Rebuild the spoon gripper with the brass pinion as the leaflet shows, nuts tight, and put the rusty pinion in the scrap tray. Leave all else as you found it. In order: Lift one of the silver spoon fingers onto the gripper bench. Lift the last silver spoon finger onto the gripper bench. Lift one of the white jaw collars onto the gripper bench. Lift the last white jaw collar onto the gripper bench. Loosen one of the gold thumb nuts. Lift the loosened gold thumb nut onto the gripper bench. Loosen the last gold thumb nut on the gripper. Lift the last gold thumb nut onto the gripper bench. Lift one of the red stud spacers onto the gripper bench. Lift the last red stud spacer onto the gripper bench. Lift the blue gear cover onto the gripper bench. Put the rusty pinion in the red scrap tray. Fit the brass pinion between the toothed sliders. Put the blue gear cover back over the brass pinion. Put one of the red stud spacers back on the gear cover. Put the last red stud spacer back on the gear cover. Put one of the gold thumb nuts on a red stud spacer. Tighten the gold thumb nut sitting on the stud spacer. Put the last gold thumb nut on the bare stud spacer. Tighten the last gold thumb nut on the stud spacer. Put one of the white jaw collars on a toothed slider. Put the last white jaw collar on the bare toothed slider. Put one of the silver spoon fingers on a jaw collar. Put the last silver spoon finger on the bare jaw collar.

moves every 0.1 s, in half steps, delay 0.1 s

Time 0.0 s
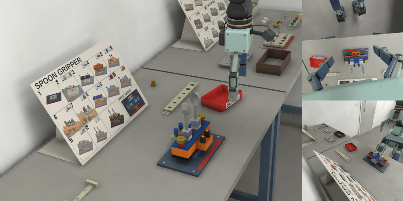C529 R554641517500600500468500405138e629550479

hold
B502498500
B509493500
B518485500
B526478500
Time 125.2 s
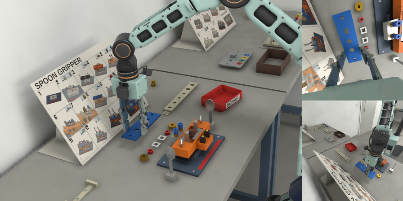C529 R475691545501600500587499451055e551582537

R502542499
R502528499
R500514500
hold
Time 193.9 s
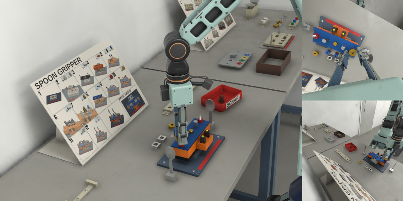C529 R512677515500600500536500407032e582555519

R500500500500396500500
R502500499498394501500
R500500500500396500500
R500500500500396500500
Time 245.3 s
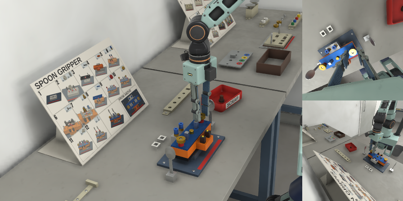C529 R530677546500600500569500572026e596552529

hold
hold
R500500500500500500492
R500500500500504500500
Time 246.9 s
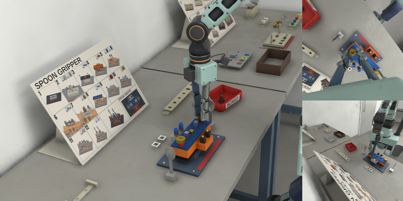C529 R530677546499600500542500409025e594552525

R500500500499606498500
R500500500500604500500
R502500499500604500500
R502500499500604500500
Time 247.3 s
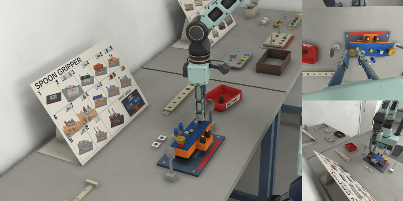C529 R529677546500600500456500410025e594552523

R502500499500604500500
R502500499500606500500
R500500500500604500500
R500500500500604500500
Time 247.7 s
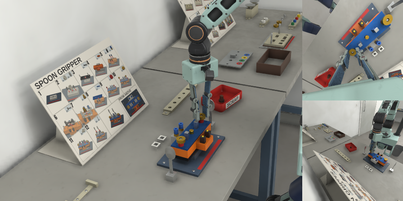C529 R530677546500600500406500467025e593552522

R500500500500606500500
R500500500500604500500e500500500
R500500500500604500500
R500500500500604500500
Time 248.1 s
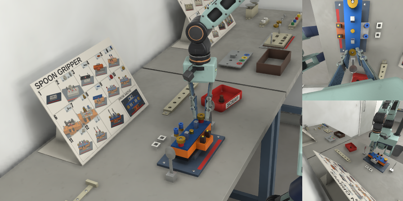C529 R530677546500600500410500544025e593552521

R500500500500604500500
R500500500500606500500
R500500500500606500500
R500500500500602500500
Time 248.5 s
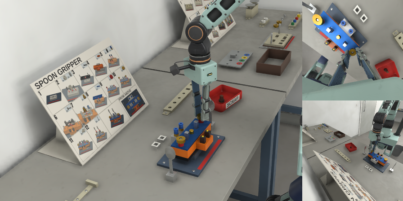C529 R530677546500600500467500594025e592552519

R500500500500570500500
R500500500500528500500
hold
hold
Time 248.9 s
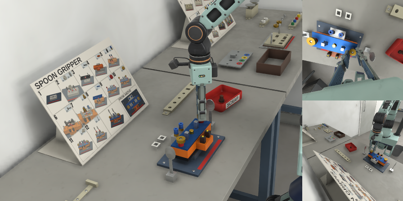C529 R530677546500600500499500600025e592552519

R500500500500500500510
R500500500500500500507
hold
hold
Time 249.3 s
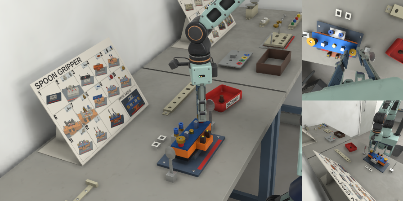C529 R530677546500600500499500600032e592552519

R500500500500496500500
R500500500500464500500
R500500500500424500500
R500500500500402500500
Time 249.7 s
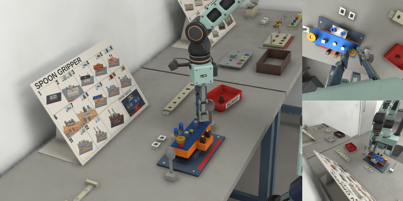C529 R530677546500600500480500598032e592552519

R500500500500396500500
R500500500500394500500
R500500500500396500500
R500500500500396500500
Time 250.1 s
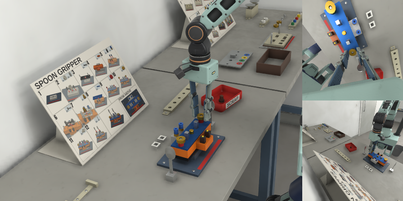C529 R530677546500600500417500555032e593552520

R500500500499396498500
R500500500499396498500
R500500500500394500500
R500500500498394501500
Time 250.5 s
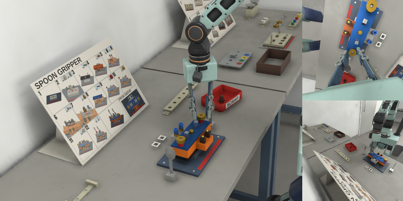C529 R530677546500600500404500471032e593552522

R500500500500396500500
R500500500500394500500
R500500500500396500500
R500500500500398500500
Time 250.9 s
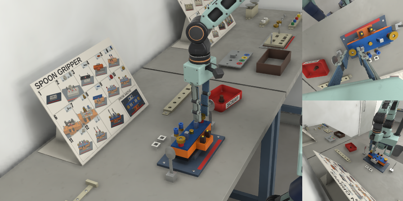C529 R530677546500600500454500411032e594552524

R500500500500398500500
R500500500500396500500
R500500500500396500500
R500500500500394500500
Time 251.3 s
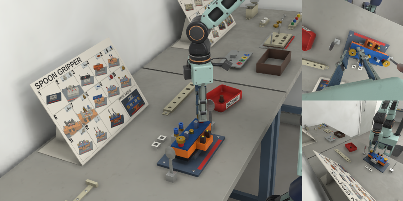C529 R530677546500600500529500404032e594552525

R500500500500396500500
R500500500500394500500
R500500500500394500500
R500500500500394500500
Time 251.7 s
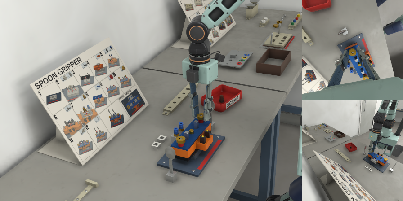C529 R530677546500600500588500453032e595552527

R500500500500396500500
R500500500500396500500
R500500500500396500500
R500500500500396500500
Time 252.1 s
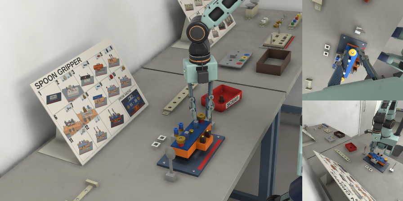C529 R530677546500600500596500529032e595552529

R500500500500398500500
R500500500500432500500
R500500500500474500500
hold
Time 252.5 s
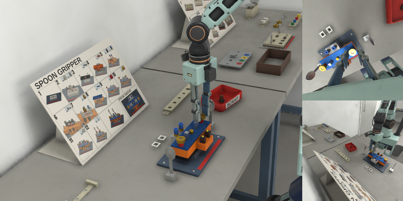C529 R530677546500600500570500572032e596552530

hold
R500500500500500500484
hold
hold
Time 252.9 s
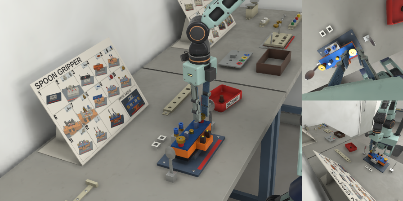C529 R530677546500600500569500572026e596552530

hold
hold
hold
R500500500500516500500
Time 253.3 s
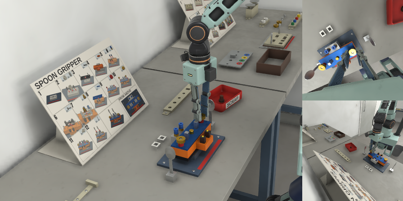C529 R530677546500600500569500572025e596552530

R500500500500556500500
R500500500500590500500
R500500500500604500500
R500500500500602500500
